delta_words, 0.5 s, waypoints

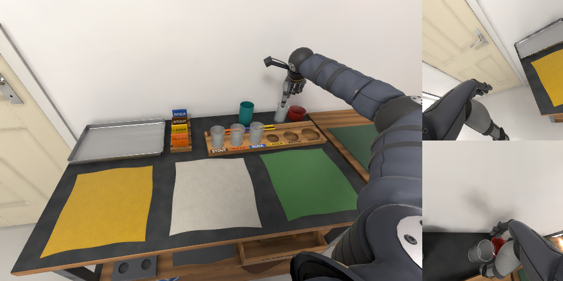R 310 411 693, 0 100 -1, 44 1 90, 68, tips 15 5 124, 24 88 125, 6 88 125, -10 40 66, -21 39 59. L -546 296 91, 0 100 0, 48 0 -88, 96, tips 15 12 123, 21 -106 124, 4 -106 125, -13 -107 122, -28 -104 102. Base. Head -29 43. Camera 522, 0 68 73, 100 0 0

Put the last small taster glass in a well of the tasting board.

R right 2 down 46 away 4 tipaway 0 open 1t500500500i500500500m500500500r500500500l500500499 L right 0 E500500
